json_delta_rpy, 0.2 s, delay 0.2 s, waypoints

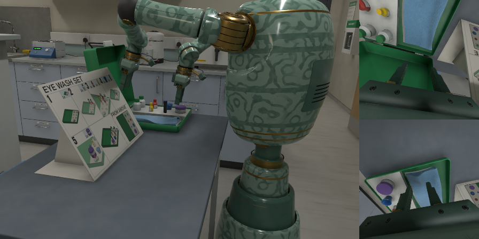R 396 102 935, 15 9 -99, -51 86 0, 36. L 571 261 992, 23 16 -96, -56 83 0, 58. Base. Camera -502 1025 1249, 66 -69 -30, -71 -70 3

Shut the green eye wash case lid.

{"right": {"position": {"x": 13.2, "y": -99.1, "z": 10.0}, "rotation": {"roll": -1.8, "pitch": 3.0, "yaw": -4.3}}, "left": {"position": {"x": 42.3, "y": -14.5, "z": 90.0}, "rotation": {"roll": 4.0, "pitch": -6.0, "yaw": -0.6}, "grip": 0.71}, "base": {"forward": 0.2, "left": -0.3, "turn_left": 0.0}}
